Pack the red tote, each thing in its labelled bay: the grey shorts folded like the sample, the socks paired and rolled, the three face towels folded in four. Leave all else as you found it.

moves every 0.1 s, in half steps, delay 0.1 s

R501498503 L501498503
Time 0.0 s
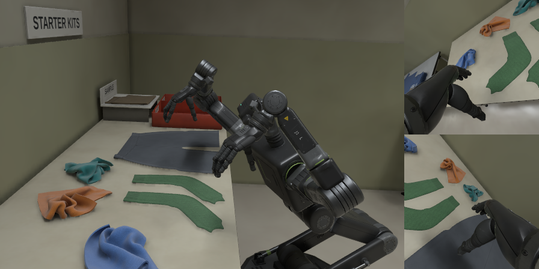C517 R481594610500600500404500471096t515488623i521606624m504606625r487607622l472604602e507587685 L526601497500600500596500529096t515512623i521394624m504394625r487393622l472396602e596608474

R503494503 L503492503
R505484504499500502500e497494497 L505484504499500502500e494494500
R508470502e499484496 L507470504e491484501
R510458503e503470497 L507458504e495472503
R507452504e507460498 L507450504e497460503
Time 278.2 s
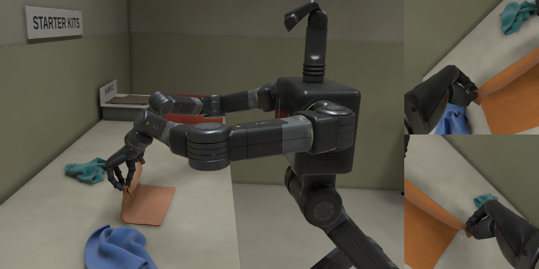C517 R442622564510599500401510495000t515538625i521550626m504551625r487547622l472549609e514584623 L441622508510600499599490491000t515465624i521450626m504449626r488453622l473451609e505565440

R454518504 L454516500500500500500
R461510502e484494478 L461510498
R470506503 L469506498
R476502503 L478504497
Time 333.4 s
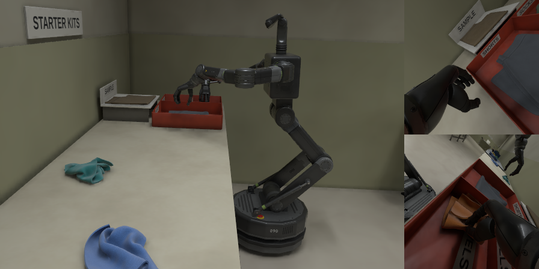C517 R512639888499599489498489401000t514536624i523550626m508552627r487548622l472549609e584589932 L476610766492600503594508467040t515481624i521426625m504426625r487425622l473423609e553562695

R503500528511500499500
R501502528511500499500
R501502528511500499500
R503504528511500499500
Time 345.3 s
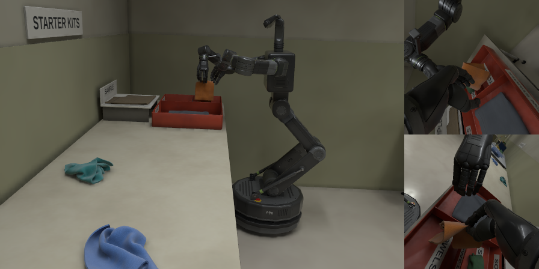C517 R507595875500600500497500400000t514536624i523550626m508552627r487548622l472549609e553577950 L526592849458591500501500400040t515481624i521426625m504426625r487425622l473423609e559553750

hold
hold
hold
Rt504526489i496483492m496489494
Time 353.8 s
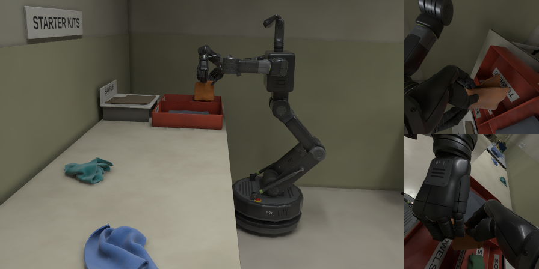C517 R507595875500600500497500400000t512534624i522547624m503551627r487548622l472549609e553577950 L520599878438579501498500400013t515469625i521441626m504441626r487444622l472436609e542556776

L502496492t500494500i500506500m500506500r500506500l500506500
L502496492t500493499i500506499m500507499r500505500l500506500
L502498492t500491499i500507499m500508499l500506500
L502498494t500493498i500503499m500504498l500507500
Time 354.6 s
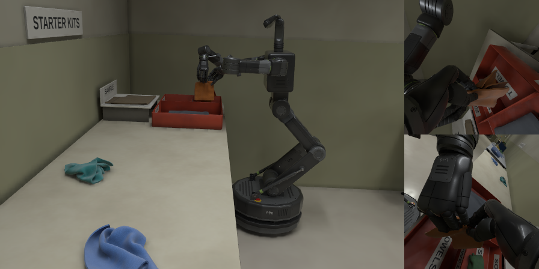C517 R507595875500600500497500400000t512534624i522547625m503551627r487548622l472549609e553577950 L520598876439579501498500400005t514467626i521448626m504446627r487451622l472450610e543556774

hold
hold
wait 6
R501494496t504513497 L501494496
R502492492t505517495i498492497m501493496 L502492492
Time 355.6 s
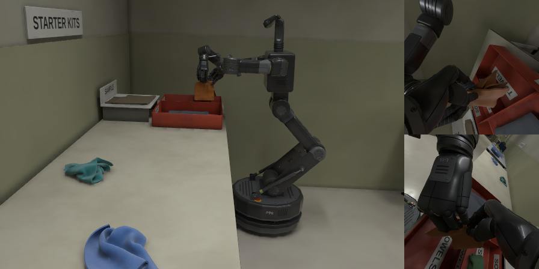C517 R507595875500600500497500400000t512534624i522547625m503551627r487548622l472549609e553577950 L520598876439579501498500400004t514466626i521449626m504446627r487451622l472451610e543556774

R502486486t505518495 L502488486
R502484482 L502486482
R501482477 L501482477
R502482473 L500482473
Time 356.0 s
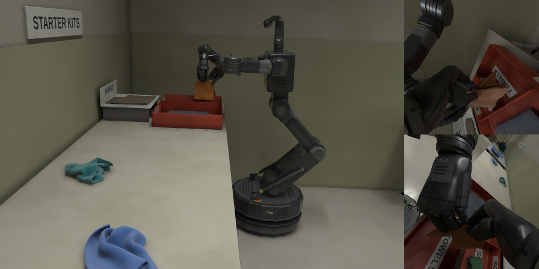C517 R507593872500600500497500400000t512535624i522548625m504551627r487548622l472549609e552576949 L520597873438579501498500400004t514466626i521449626m504446627r487452622l472451610e544555771

R502482467 L500482468
R502482463 L500482462
R500486456 L499486458
R502492450 L499492451
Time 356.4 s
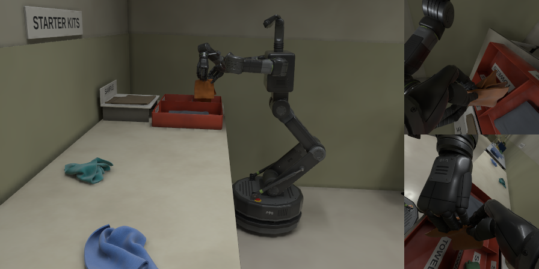C517 R507590866500600500497500400000t512535625i522549625m504551627r487548622l472549609e550573944 L519594867438579501498500400004t514466626i521449626m504446627r487452622l472451610e547553766

R501498446 L500496448
R501500446 L501500446
R501504446 L500502448e539498450
R500508448 L502506450
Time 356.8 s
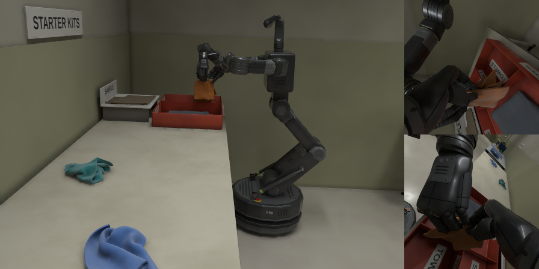C517 R506590855500600500497500400000t512535625i522549625m504551627r487548622l472549609e547572936 L519593857438579501498500400003t514466626i521449626m504446627r487452622l472451610e553554756

R500522460 L501516458
R502538475 L500530466500500500500
R502550494 L500542481
R502550507 L502548494
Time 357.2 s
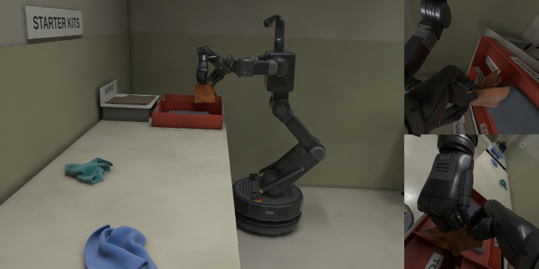C517 R506595848500600500497500400000t512535625i522549625m504551627r487548622l472549609e547573930 L519597849438579502498500400004t514466626i521449626m504446627r487452622l472451610e560555749

R502542526 L503544516
R503536541 L505538531501500498500
R505528550 L503530543
R504526552 L503526547499500497500
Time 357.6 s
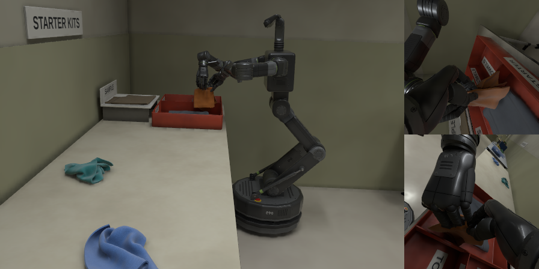C517 R506603852500600500497500400000t512535625i522549625m504551627r487548622l472549609e548579934 L519606852439579502497500400004t514466626i521449626m504446627r487451622l472451610e559560750

R504524552 L503524549499500497500
R504524552e514514542 L503524549
R504526552e515512543 L503524547501498498500e466516546
R503528549 L503526547501498498500
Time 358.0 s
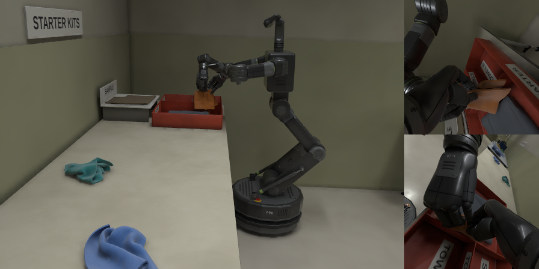C517 R507608862500600500497500400000t512535625i522549625m504551627r487548622l472549609e551583942 L519611861440580502497500400004t514466626i521449626m504446627r487451622l472451610e552564758

R503530547 L503528543499498497500
R504534546 L502532540
R503536543 L502534539501500498500
R502534540 L502532539501500498500
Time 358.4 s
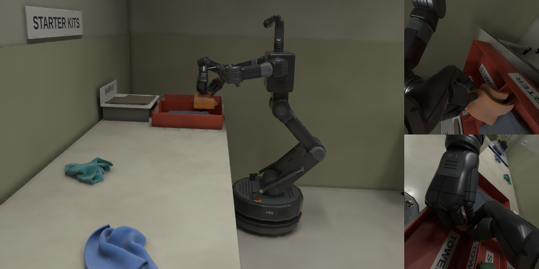C517 R507615871500600499497499400000t512535625i522549625m504551627r487548622l472549609e555586949 L519617869442581501498500400004t514466626i521449626m504446627r487451622l472451610e547568766

R502530539 L503530535
R503528537 L502526532501498498500
R504524533 L501524530
R503522530 L502520526501500498500
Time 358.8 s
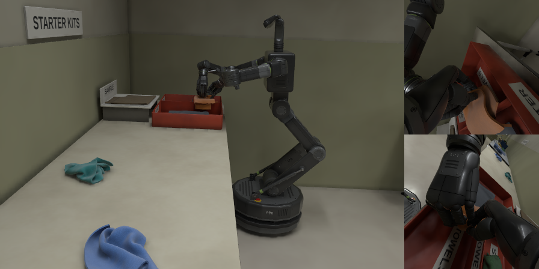C517 R507621878500600499497499400000t512535625i522549625m504551627r487548622l472549609e558589953 L520623876443582501497500400004t514466626i521449626m504446627r487451622l472451610e544573773

R502516526 L501516521
R501514521 L503512518t502483495i499507497m500508496
R503510516 L502510513501498498500
R503508511 L501506509t501486496i499506498m500507497
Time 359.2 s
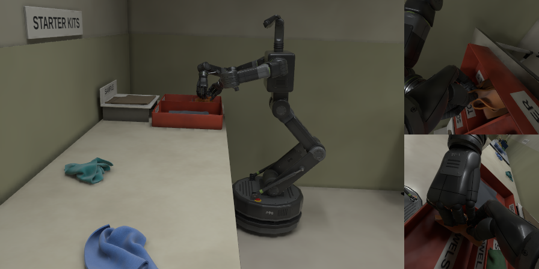C517 R507624882500600499497499400000t512535625i522549625m504552627r487548622l472549609e561591956 L520626880443582502497500400004t514466626i521449626m504446628r487451622l472451610e542576778

L501502504t502486496
R501500503
hold
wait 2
R501500504 L502500501
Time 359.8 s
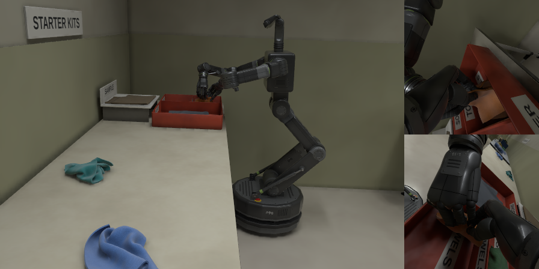C517 R507625883500600500497500400000t512535625i522549625m504552627r487548622l472549609e562592957 L520627882444583502497500400004t514466626i521449626m503445628r487451622l473451610e542577779

R501504509 L501504504
R503508516 L501506511
R502512520 L501510515
R503514524 L502512520499500497500
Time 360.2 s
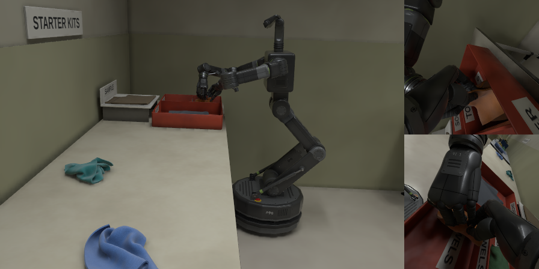C517 R507627885500600500497500400000t512535625i522549625m504552627r487548622l472549609e562592958 L520628883444583502497500400004t514466626i521449626m503445628r487451622l473451610e542578781

R503518528 L501514521
R503520530 L503514524
R503520530 L503514524
R503522530502500501500 L501514523500498500500e495508528
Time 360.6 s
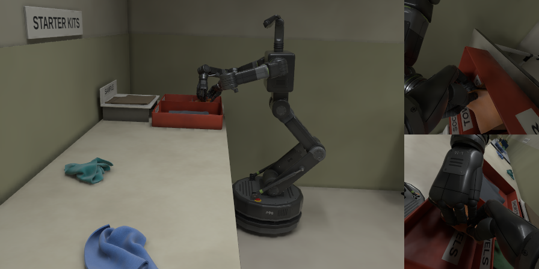C517 R507630890500600499497499400000t512535625i522549625m504552627r487548622l472549609e565593961 L520631888445584502497500400004t514466626i521449626m503445628r487451622l473451610e541580785

R503522530504500501500 L501514523
R502522532 L501512523l499501499
R502522532504500499500 L501512523
R501524530506500500500 L501512523
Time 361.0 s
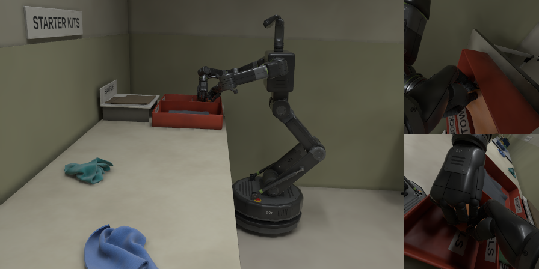C517 R508634896500600501497501400000t512535625i522549625m504552627r487548622l472549609e567594963 L520634893445584501497500400004t514466626i521450626m503445628r487451622l474451609e540582790

R501526528506500500500 L501514521
R501524523506500500500 L502512520t502484496i500506498m502509496
R502522520506500500500 L503512516t502486496
R502518513 L503508511t502485496
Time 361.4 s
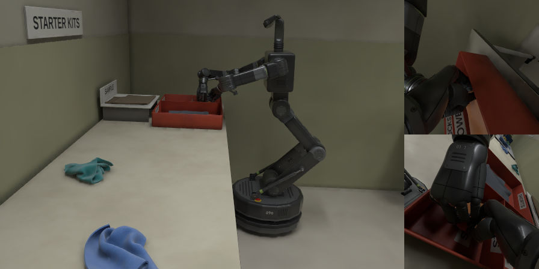C517 R508639901501600504497504400000t512535625i522549625m504551627r487548622l472549609e569595965 L520638898445584501497500400004t514466626i521450626m504444629r487452622l474451609e540584795

R501514511504500501500 L502504507t502486496
R500508506 L501500503t502485496
Lt501486496
Rr500499500
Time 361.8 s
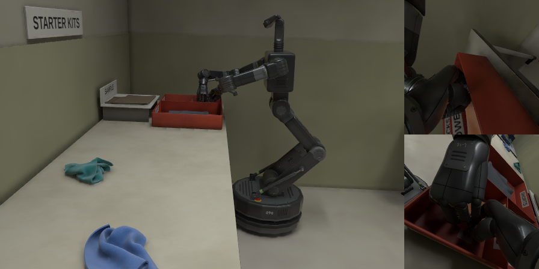C517 R508641902500600506497506400000t512535625i522549625m504551627r487548622l472549609e569596965 L520639899445584501497500400004t514465626i522450626m504444629r487452622l474451609e540586797

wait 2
Lt501488497i499504499m500508496r500499500l498498501
L503496499t501497498i500492501m499499497r500492500l497492501
Lt501508499i500485501m500490497r499482501l497481501
Lt501511499i500481500m500487499r500481500l499480500
Lt500512499i499483498m501488498l501487499
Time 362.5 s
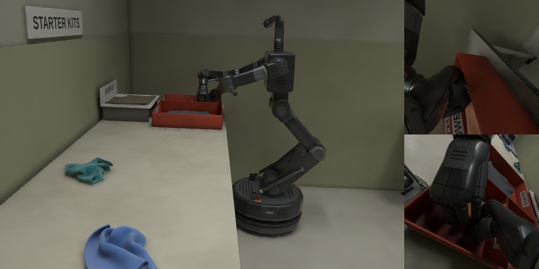C517 R508641903500600506497506400000t512535625i522549625m504551627r487547622l472549609e569596965 L520639899445584501498500400009t515466625i521444627m504439627r487444622l471442610e540586797

Lt500506500i500491499m500495499r501493499l501493499
Lt500502500i500498500
Li500501500
hold
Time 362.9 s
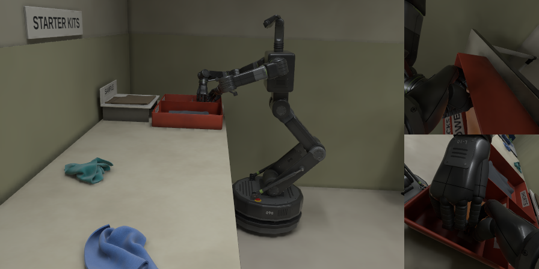C517 R508641903500600506497506400000t512535625i522549625m504551627r487547622l472549609e569596965 L520639899445584501498500400033t515477625i521429626m504429625r487430621l472428609e540586797

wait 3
L500496500
L500494500
L502490501
L506488500
L508482501
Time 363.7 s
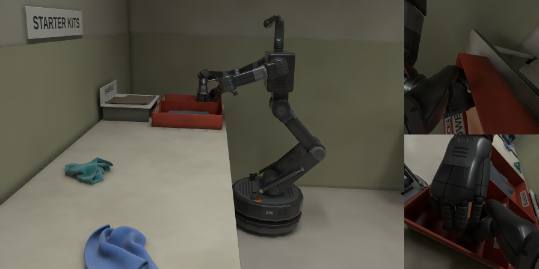C517 R508641903500600506497506400000t512535625i522549625m504551627r487547622l472549609e569596965 L520638900445584501498500400033t515477625i521430626m504429625r487429621l472428609e540585798

L509478499
L511474499
L511476497
L514472496
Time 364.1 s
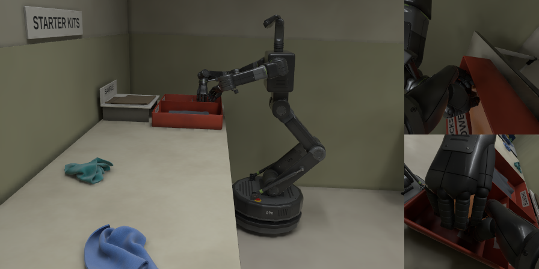C517 R508641903500600506497506400000t512535625i522549625m504551627r487547622l472549609e569596965 L521635900445584501498500400033t515477625i521430626m504429625r487429621l472428609e539584798

L519468494
L522456490501500498500e494472494
L522446484e492464491
L518440472499500496500
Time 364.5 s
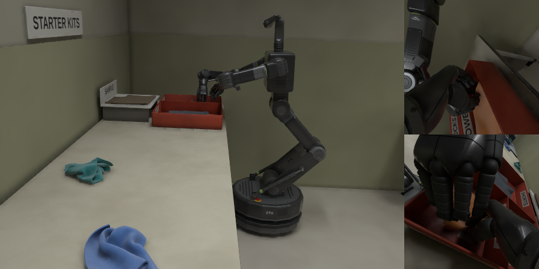C517 R508641903500600506497506400000t512535625i522549625m504551627r487547622l472549609e569596965 L525628899446584501498500400033t515477625i521430626m504429625r487429621l472428609e539581797

L512444458500500494500
L504450442501500492500
L502458435501500492500
L501462433498500493500
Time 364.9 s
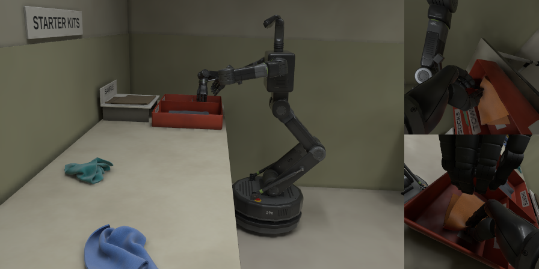C517 R508641903500600506497506400000t512535625i522549625m504551627r487547622l472549609e569596965 L527618891449586502498500400032t515477625i521430626m504429625r487429621l472427609e538574790

L501464433498500493500
L496462434500498487500
L492460434500496479500
L485458436500494475500
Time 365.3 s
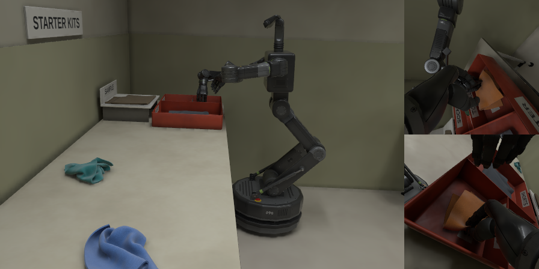C517 R508641903500600506497506400000t512535625i522549625m504551627r487547622l472549609e569596965 L527613880453588501498500400032t515477625i521430626m504429625r487429621l472427609e541568777

L479460436500492473500e525462443
L474462439500492473500
L471464442500494473500
L471468448500494475500
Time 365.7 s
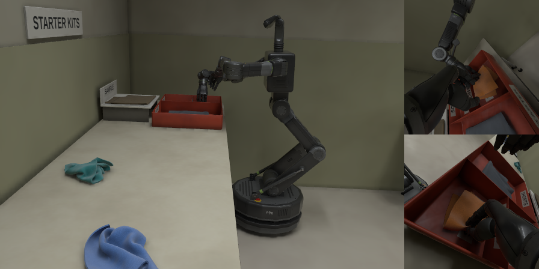C517 R508641902500600506497506400000t512535625i522549625m504551627r487547622l472549609e569596965 L523605866471596500503501400032t515477625i521430626m504429625r487429621l472427609e546562766

L472474455499494479500
L478480465499496483500
L483486474499498489500
L490490484500498494500
